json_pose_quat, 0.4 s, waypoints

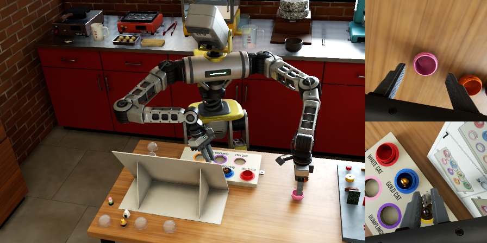R 414 -88 952, 29 30 -91, 71 -71 0, 17. L 579 238 908, 0 0 -100, -97 26 0, 68. Base. Camera 1750 -257 2034, -83 4 -55, 9 99 -7
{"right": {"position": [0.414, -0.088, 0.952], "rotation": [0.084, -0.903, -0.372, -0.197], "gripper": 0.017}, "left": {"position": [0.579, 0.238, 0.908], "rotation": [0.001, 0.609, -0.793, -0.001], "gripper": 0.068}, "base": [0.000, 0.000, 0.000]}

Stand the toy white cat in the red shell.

{"right": {"position": [0.435, 0.031, 0.941], "rotation": [0.125, -0.822, -0.519, -0.198], "gripper": 0.007}}
